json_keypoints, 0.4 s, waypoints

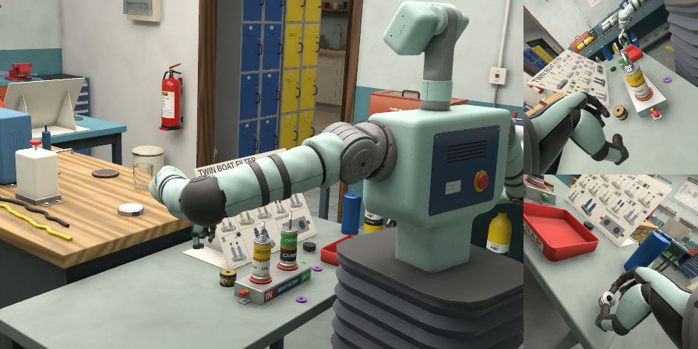R 386 -393 27, -12 22 -97, 88 48 0, 10, tips 15 23 91, 16 53 92, 5 38 53. L 378 338 148, -16 -10 -98, -50 87 -1, 21, tips 14 -16 90, 14 -63 92, 5 -36 62. Base. Camera -837 1138 722, 76 -60 -26, -61 -79 4
{"right": {"points": [401.1, -420.1, 143.5, 373.2, -400.5, 27.5, 399.3, -386.3, 27.5], "thumb": [15.3, 23.0, 90.7], "index": [16.2, 53.2, 91.9], "middle": [5.3, 37.6, 53.1]}, "left": {"points": [397.0, 350.1, 266.4, 368.0, 355.9, 148.3, 388.5, 320.4, 148.6], "thumb": [13.9, -16.2, 90.2], "index": [13.8, -63.2, 91.5], "middle": [5.2, -36.4, 61.9]}, "base": [0.0, 0.0, 0.000]}

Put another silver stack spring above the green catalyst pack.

{"right": {"points": [423.0, -334.9, 186.0, 399.0, -312.5, 70.1, 416.6, -302.9, 70.1], "thumb": [15.6, 32.6, 86.3], "index": [17.3, 41.1, 85.6], "middle": [5.3, 38.0, 52.4]}, "left": {"points": [396.8, 350.4, 266.4, 367.8, 356.2, 148.2, 388.4, 320.5, 148.6], "thumb": [13.9, -16.4, 90.2], "index": [13.9, -63.4, 91.4], "middle": [5.2, -36.5, 62.0]}}
